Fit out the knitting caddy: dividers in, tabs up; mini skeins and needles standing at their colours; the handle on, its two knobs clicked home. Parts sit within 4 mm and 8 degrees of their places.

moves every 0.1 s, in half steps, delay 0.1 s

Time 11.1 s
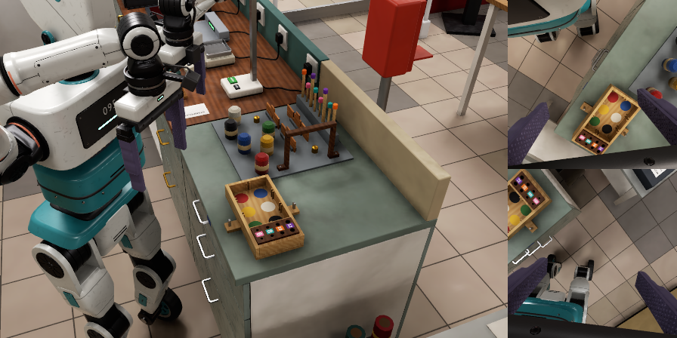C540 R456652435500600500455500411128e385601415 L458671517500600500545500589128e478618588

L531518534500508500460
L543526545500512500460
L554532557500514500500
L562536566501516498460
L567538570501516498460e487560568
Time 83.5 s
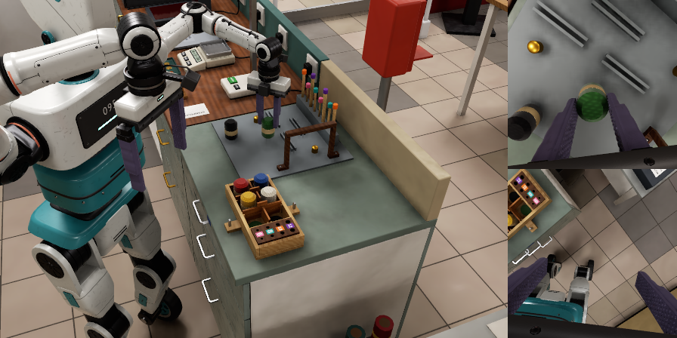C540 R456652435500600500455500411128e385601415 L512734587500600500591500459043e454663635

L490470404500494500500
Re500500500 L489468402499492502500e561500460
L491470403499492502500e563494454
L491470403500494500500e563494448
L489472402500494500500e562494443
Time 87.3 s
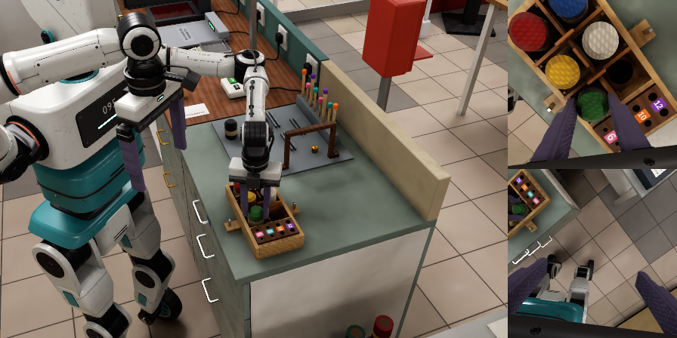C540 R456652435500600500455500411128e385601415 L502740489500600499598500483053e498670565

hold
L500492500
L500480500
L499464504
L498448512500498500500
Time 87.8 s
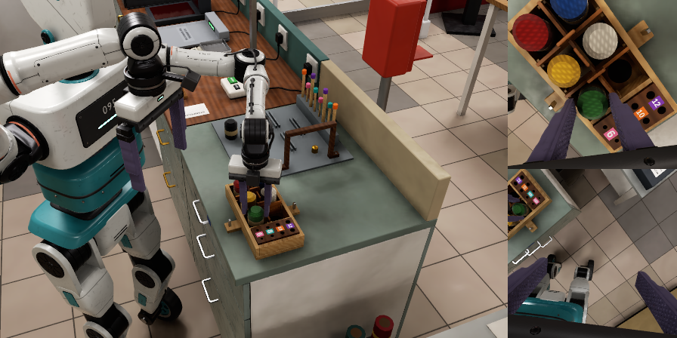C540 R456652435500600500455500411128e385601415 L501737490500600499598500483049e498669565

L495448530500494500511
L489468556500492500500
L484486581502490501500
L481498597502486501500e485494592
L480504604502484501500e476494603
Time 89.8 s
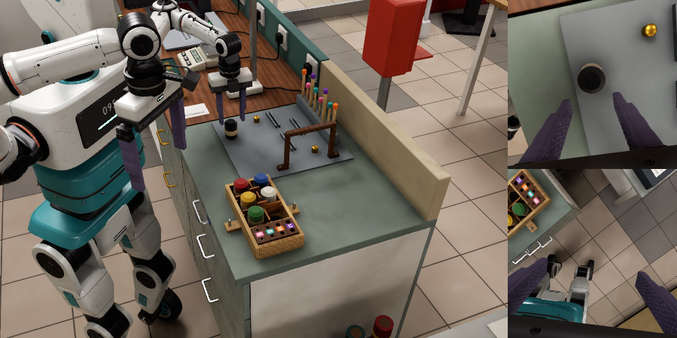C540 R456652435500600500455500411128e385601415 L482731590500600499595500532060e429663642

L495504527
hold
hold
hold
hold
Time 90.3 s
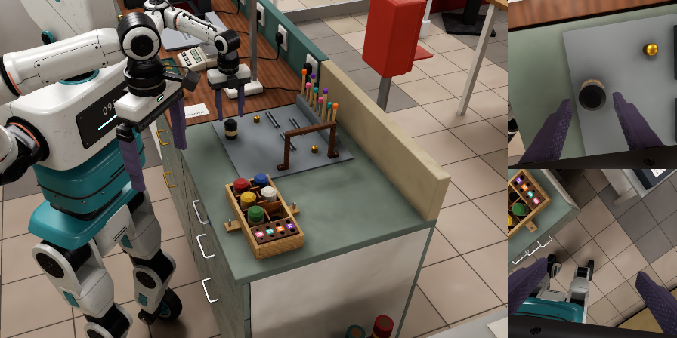C540 R456652435500600500455500411128e385601415 L481732595500600500594500534060e422662642

L500528500
L500552500
L502546501
L502526501
L500510500e499506502
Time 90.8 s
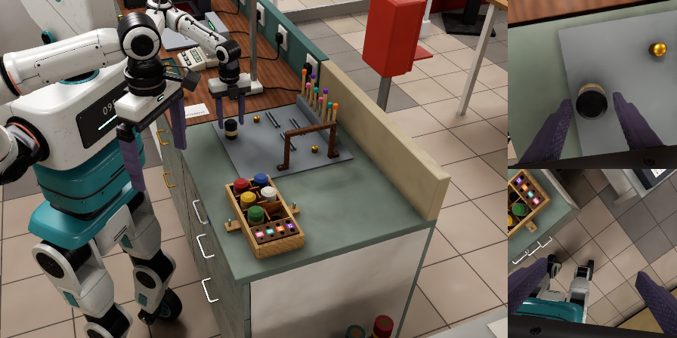C540 R456652435500600500455500411128e385601415 L481741595499600500594501534060e424661642

hold
hold
L500500500500500500478
hold
hold
hold
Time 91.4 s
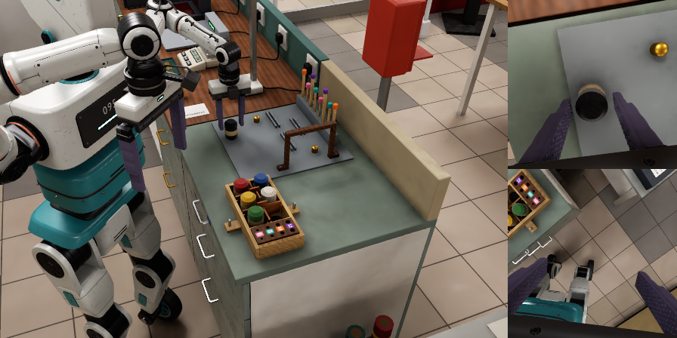C540 R456652435500600500455500411128e385601415 L481741595500600500594500534060e424662642

hold
hold
L500500500500500500494
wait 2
L500488500
L501474496
L507462480
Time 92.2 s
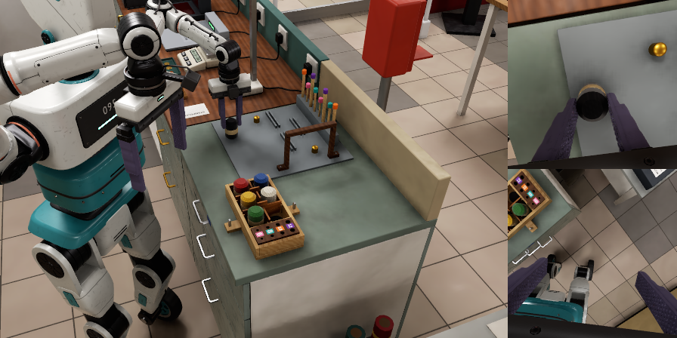C540 R456652435500600500455500411128e385601415 L481739595500600500594500534043e424662642

L514458459
L522464434
L530472415
L535474406
L535474404
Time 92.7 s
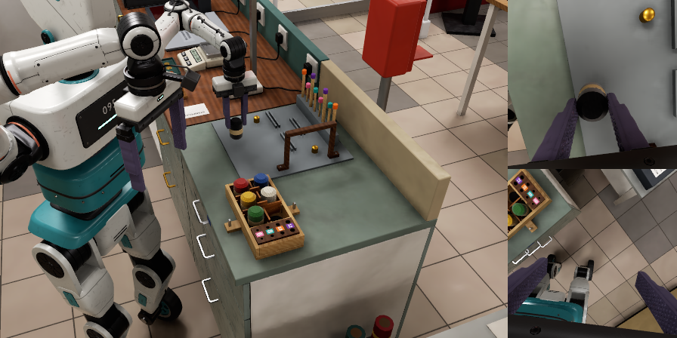C540 R456652435500600500455500411128e385601415 L487730579499600500594500534043e439662640

L532474404
L532474404
L535474404
L534474405
L532474404
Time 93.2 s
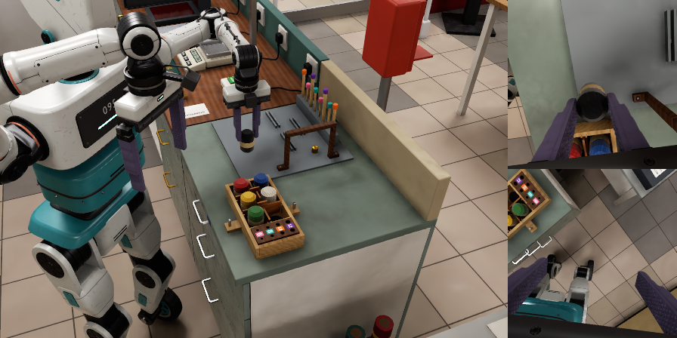C540 R456652435500600500455500411128e385601415 L496722552499600500594501534043e470663624

L533476402e571486413
L536484402
L536492402
L533498402
L533500402
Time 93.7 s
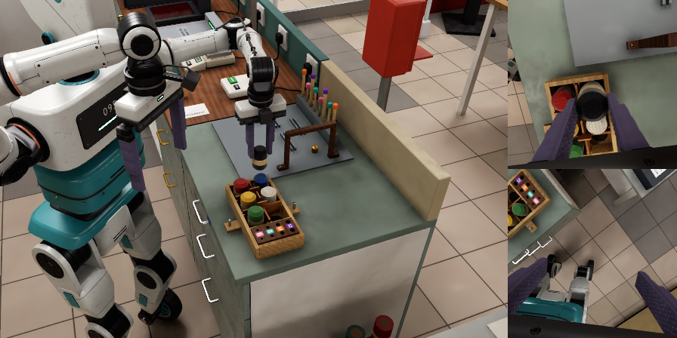C540 R456652435500600500455500411128e385602415 L505718525499600501594501534043e489661600

L535500401
L535500404
L530506415
L524516431
L518522457
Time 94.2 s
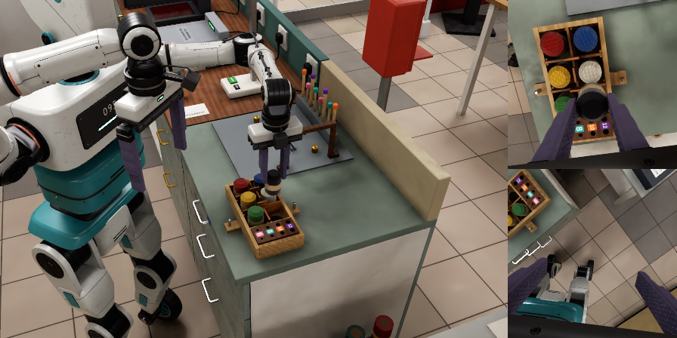C540 R456652435500600500455500411128e385602415 L514718499499600501594501534043e497660573

L510524479
L504516493
hold
hold
hold
L500520500e500502503
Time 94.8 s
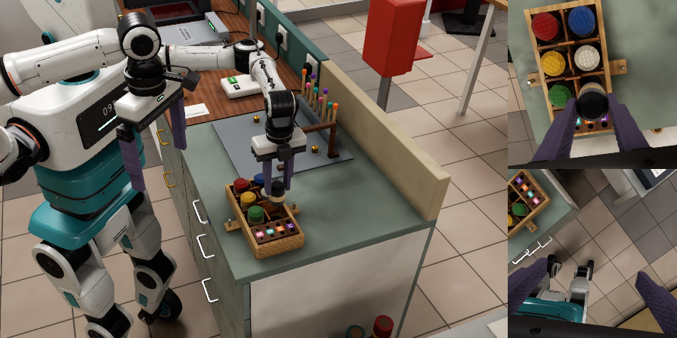C540 R456652435500600500455500411128e385602415 L516722495500600500594500534043e498662567

L500544500e500514503
L500564500e500526500
L500574500e499532504
L501558498500500497500
L500538500
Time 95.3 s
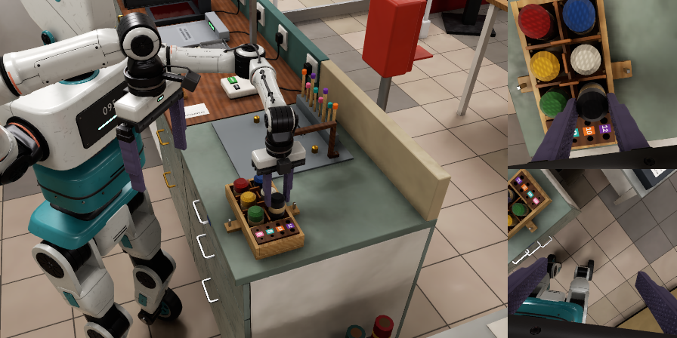C540 R456653435500600500455500411128e385602415 L516735495500600500594500534043e498667567

L500516500
hold
L502500501
hold
L500500500500500500510
L500500500500500500506
hold
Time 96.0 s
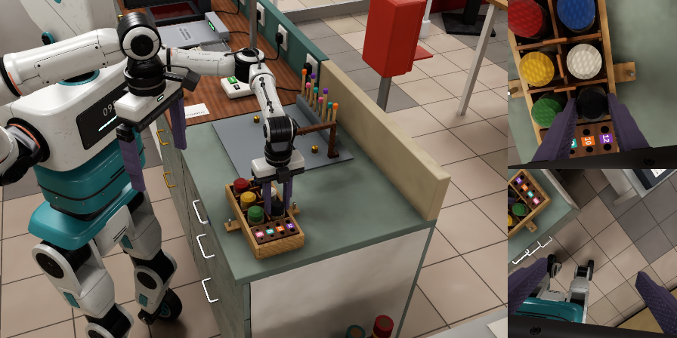C540 R456652435500600500455500411128e385602415 L516740495501600500594499534043e498669567

hold
hold
hold
L500498500
L500488500
L500474500
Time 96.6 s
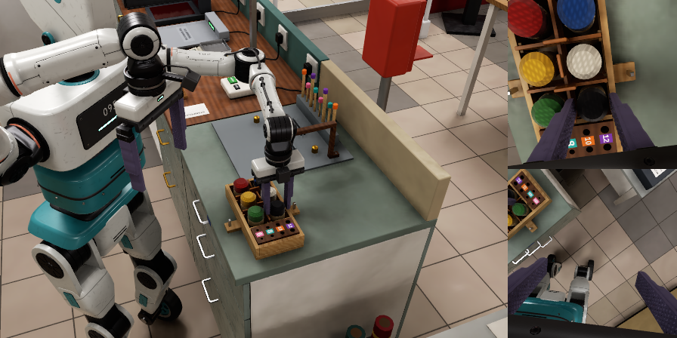C540 R456652435500600500455500411128e385602415 L516740495501600500594499534049e498669567

L500456503
L502444510500500500478
L510448532
L516460555
L520466575
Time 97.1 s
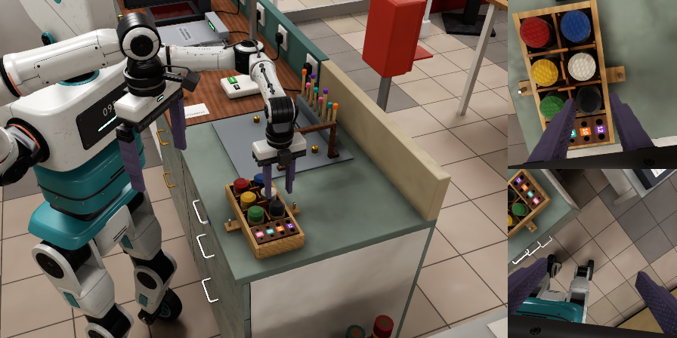C540 R456652435500600500455500411128e385602415 L517728499501600500594499534038e498665571

L520468591e486484575
L518470596e481482578
L515470597
L515470597
L515468597
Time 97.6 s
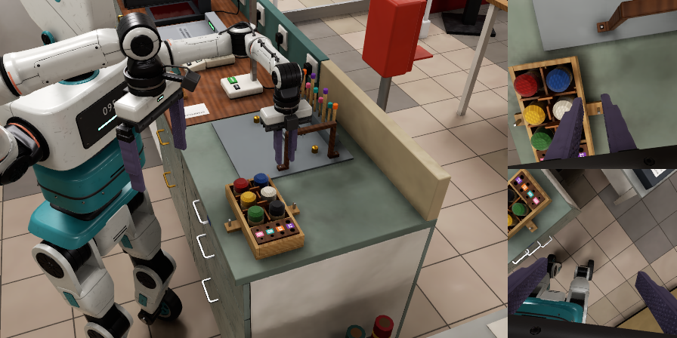C540 R456652435500600500455500411128e385602415 L522719525501600500594499534027e493661591

L512472597
L513478598502498501500
L512488600
L514498601502500501500
L514502601
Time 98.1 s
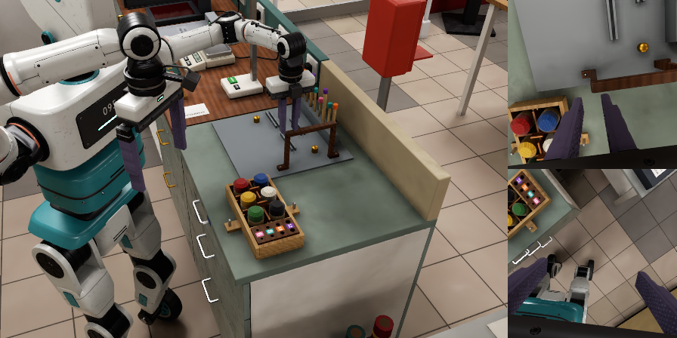C540 R456652435500600500455500411128e385602415 L526713552500600500594500535027e483661610

L515500602
L518500602
L522500600
L526500599
L530502597
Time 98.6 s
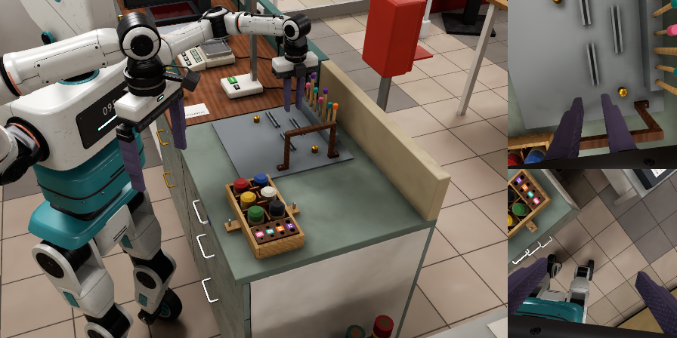C540 R456652435500600500455500411128e385602415 L531713581500600500594500534027e472662622

L537502595
L546502591e503492497
L559500579e520490480
L570502565e538490464
L570510544
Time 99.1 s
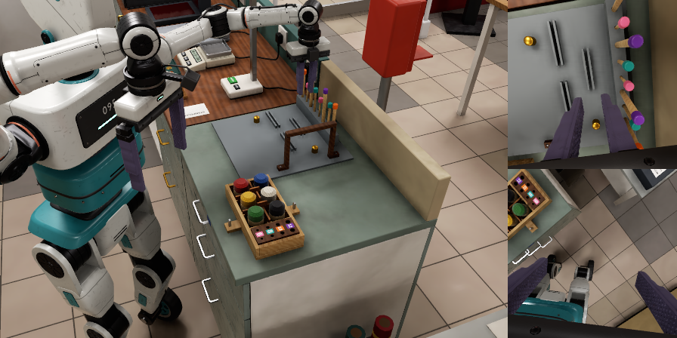C540 R456653435500600500455500411128e385601415 L544713605499600499594501534027e472661623

L561518523
L545520509
L527518502
L514510499
hold
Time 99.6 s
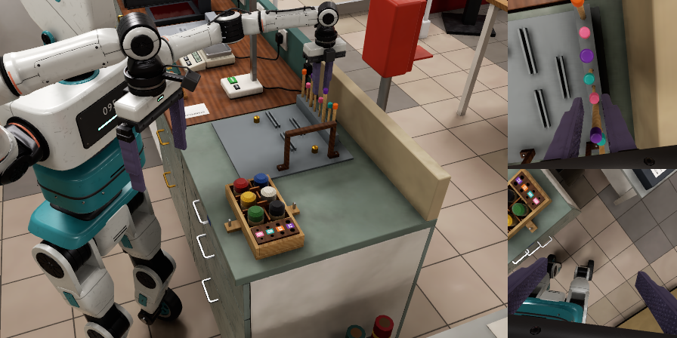C540 R456652435500600500455500411128e385601415 L556718610499600500594501534027e482661612

hold
hold
L501524498
L501546498
L501540498
